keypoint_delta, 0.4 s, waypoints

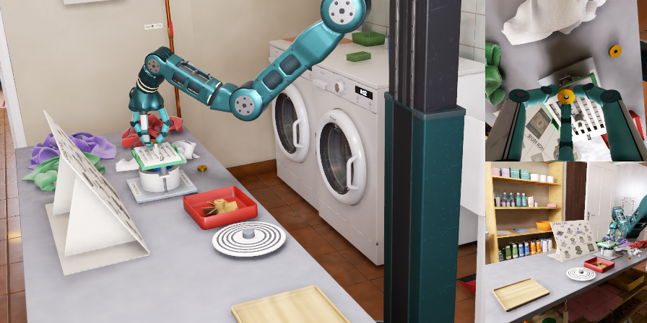R -300 569 1762, 0 100 1, 82 0 -57, 28, tips 0 -23 152, 19 11 152, -19 11 151. Base. Camera 1514, -2 35 94, 100 7 0

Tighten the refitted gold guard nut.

R500500501524501494478500501t500510497i487493495m513492494 B500500500
